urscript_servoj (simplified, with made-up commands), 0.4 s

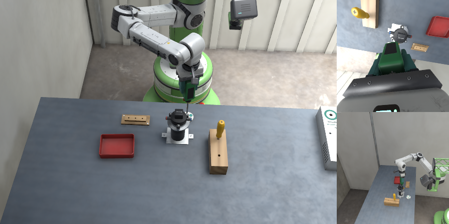R joints 56 110 -79 102 -68 96 28, 745 1 1169, 0 0 -100, 37 -93 0, 46. Torso joints 412. Base. Camera 1807 -58 2344, -62 -1 -78, -4 100 2
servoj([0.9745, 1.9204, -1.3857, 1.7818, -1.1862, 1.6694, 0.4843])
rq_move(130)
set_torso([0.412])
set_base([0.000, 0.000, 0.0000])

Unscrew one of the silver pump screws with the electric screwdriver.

servoj([0.9741, 1.9055, -1.4021, 1.7958, -1.2037, 1.6527, 0.4896])
rq_move(156)
set_base([0.000, 0.000, 0.0002])
